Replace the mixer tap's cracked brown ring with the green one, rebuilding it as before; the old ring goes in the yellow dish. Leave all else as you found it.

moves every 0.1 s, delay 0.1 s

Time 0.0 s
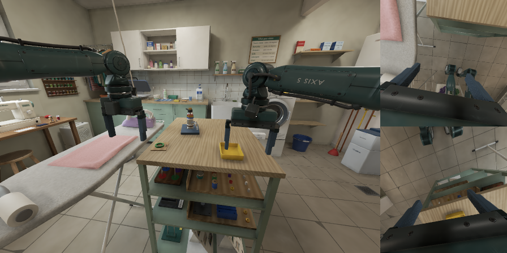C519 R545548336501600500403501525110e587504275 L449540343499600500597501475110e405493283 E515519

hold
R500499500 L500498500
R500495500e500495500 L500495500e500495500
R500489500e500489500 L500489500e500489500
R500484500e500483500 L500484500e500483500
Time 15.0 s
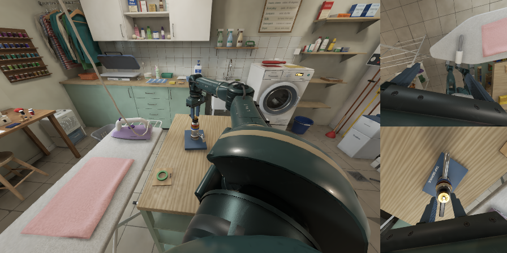C533 R507591421500600500432500427033e543536354 L373534211500600499552501585110e418487151 E442533

R500500500
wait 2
R500502500
R500504500
R500505500
R500506500
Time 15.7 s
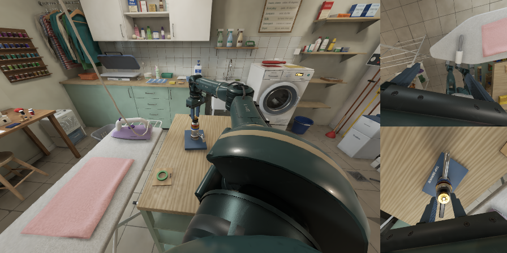C533 R507593421500600500432500427033e543536354 L373534211500600499552501585110e418487151 E442533

R500506500
R500506500
R500506500
R500500500
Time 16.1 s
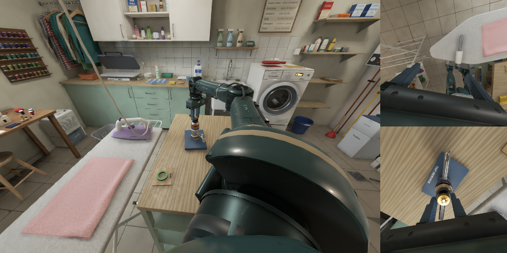C533 R507594421500600501432500427033e543537355 L373534211500600499552501585110e418487151 E442533

hold
hold
hold
hold
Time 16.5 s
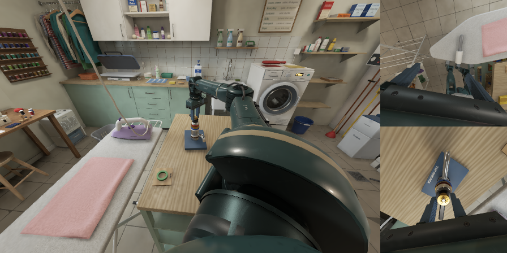C533 R507594421500600500432500427033e543537355 L373534211500600499552501585110e418487151 E442533

hold
R501490499
R501480498
R501480498
R501489498499500500500
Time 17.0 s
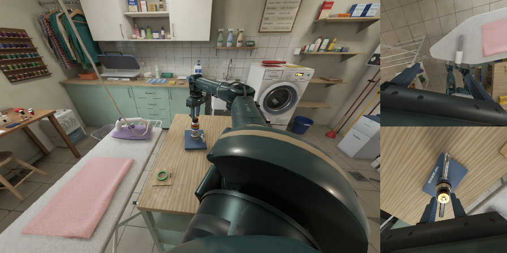C533 R507589420500600500432500427033e544535354 L373534211500600499552501585110e418487151 E442533

R500503499
R500513499
R500515500
R500511500
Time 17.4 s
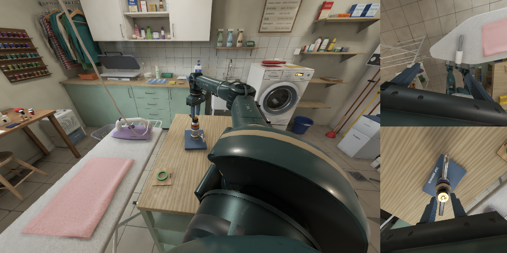C533 R508591420500600499432500427033e544536354 L373534211500600499552501585110e418487151 E442533

R500506500
hold
hold
R500500500500500500483
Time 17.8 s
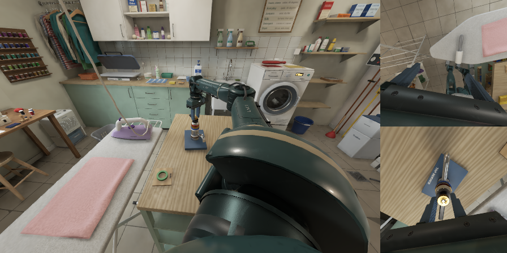C533 R508593420500600499432500427033e544537354 L373534211500600499552501585110e418487151 E442533

hold
hold
hold
hold
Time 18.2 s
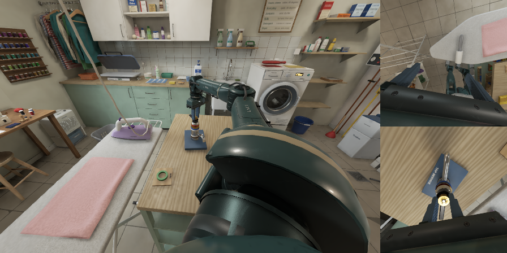C533 R508593420500600500432500427026e544537354 L373534211500600499552501585110e418487151 E442533

hold
R499500500500478500500
R500500500500455500500
R500500500500445500500
R500500500500445501500
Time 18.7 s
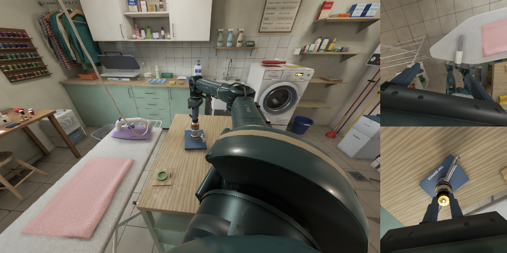C533 R508593420500600500476500403024e544537354 L373534211500600499552501585110e418487151 E442533

R499500499500445500500
R499500499500444500490
R499500499500444500500
R499500499500445500500
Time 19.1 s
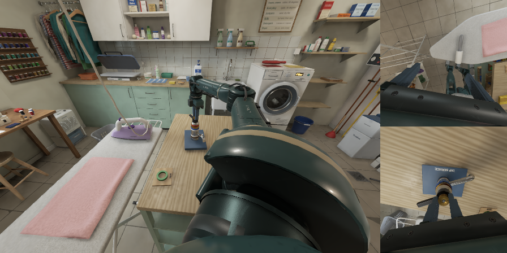C533 R508593420500600500554500416024e544537354 L373534211500600499552501585110e418487151 E442533

R500500498500445500500e500497500
R500500498500445500500
R500500498500445500500
R500500498500445500500
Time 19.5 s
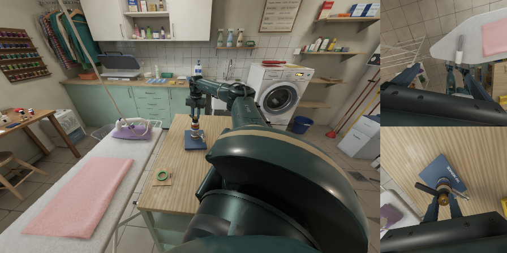C533 R508593420500600500598500480024e544537354 L373534211500600499552501585110e418487151 E442533

R500500498500445500500
R501500498500445500500
R501500498500445500500
R501500498499445500500
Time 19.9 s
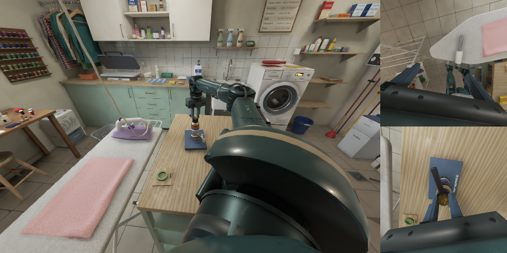C533 R507593420500600500582500557024e544537354 L373534211500600499552501585110e418487151 E442533

R501500498500445500500
R502500498500445500500
R502500498500445499500
R502500498500445499500e499497499
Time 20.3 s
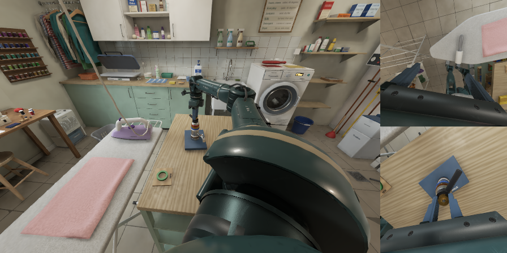C533 R507593420499600500516500599024e545538354 L373534211500600499552501585110e418487151 E442533

R502500499500445499500
R502500499500446499500
R502500499500446499500
R502500500500445499500
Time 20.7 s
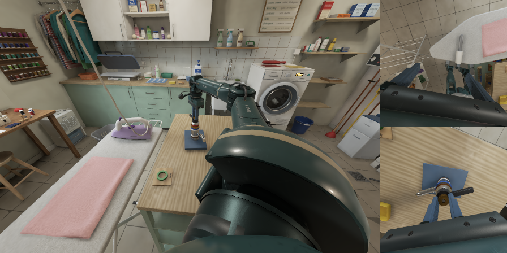C533 R507592420499600500440500580024e544537354 L373534211500600499552501585110e418487151 E442533

R502500500500445499500
R502500500501445500500
R502500500501445500500
R501500500501448500500
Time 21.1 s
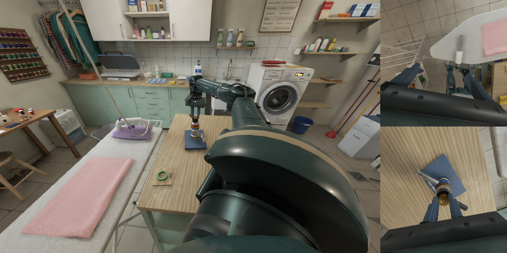C533 R508592420500600500402500522024e544537354 L373534211500600499552501585110e418487151 E442533

R501500500500461500500
R501500500500475500511
R500500500500488500500
R500500500500496500500
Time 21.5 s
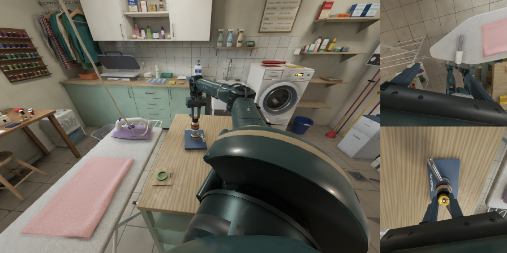C533 R508592420500600499404500472030e544538354 L373534211500600499552501585110e418487151 E442533

hold
R500500500500504500500
R500500500500522500500
R500500500500542500500e499497500
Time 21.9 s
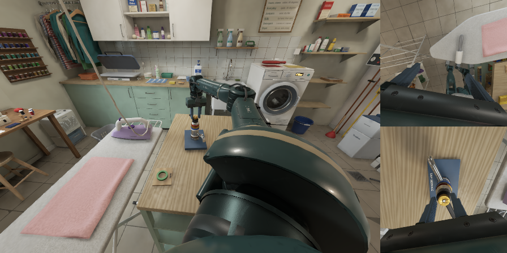C533 R508592420500600499401500483035e544538354 L373534211500600499552501585110e418487151 E442533

R500500500500551500500
R499499500500553500500
R500500500500554500500
R500500500500554500500
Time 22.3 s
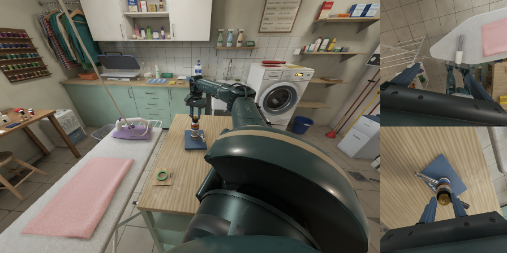C533 R508593420500600500417500556035e544537354 L373534211500600499552501585110e418487151 E442533

R501500500500553500500
R500500500500553500500
R500500500500554500500
R499500500500554500500
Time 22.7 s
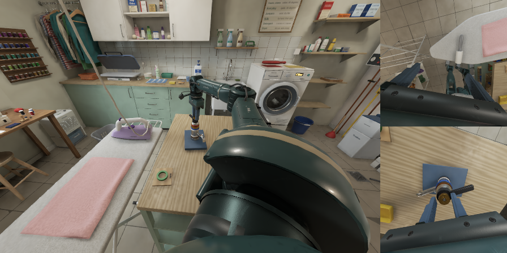C533 R508593420500600500481500598035e545538354 L373534211500600499552501585110e418487151 E442533

R500500500500554500500e498497500
R500500500500553500500
R500500500500553500500
R500500500500554500500
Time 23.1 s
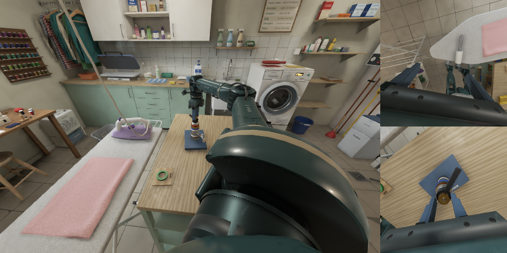C533 R508592420500600500556500583035e545537354 L373534211500600499552501585110e418487151 E442533

R500500501500554500500
R500500500500553500500
R500500500500553500500
R500500500500553500500
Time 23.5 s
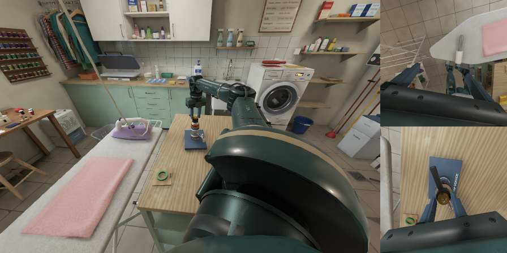C533 R508592420500600500598500519035e545537354 L373534211500600499552501585110e418487151 E442533

R500500500500554500500
R500500500500554500500e499498500
R500500500500554500500
R500500500500553500500
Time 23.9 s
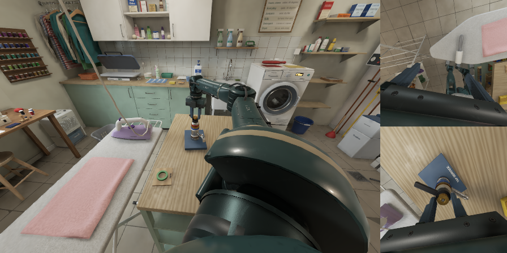C533 R508593420500600500583500444035e544537354 L373534211500600499552501585110e418487151 E442533

R500500500500553500500
R500500500500550500500
R500500500500532500500
R500500500500512500500
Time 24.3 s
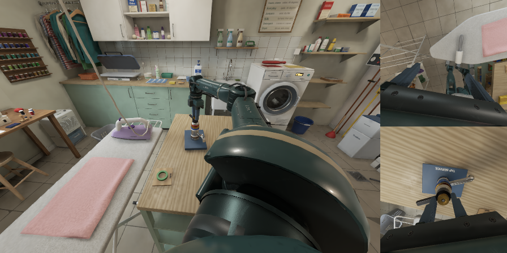C533 R508593420500600500531500405035e544537354 L373534211500600499552501585110e418487151 E442533

hold
R500500500500500500481
hold
hold
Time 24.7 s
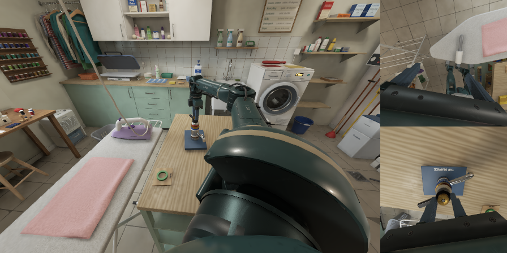C533 R508592420500600500529500404025e544537354 L373534211500600499552501585110e418487151 E442533

hold
hold
hold
R500500499499477500500
R500500499499454500500
